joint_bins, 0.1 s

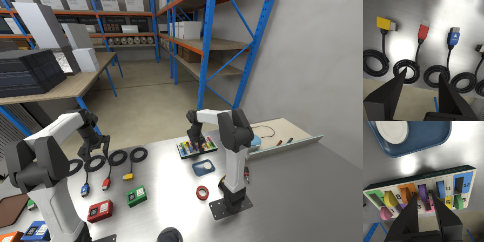R joints 8 18 101 53 92 7, 390 -252 44, 14 -1 -99, -1 100 -1, 34. L joints 1 26 74 81 90 2, 397 295 113, -3 0 -100, -3 100 0, 75. Camera -77 -23 658, 76 -21 -62, -27 -96 0

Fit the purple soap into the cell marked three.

128 128 128 128 128 128 43 128 128 128 128 128 128 255
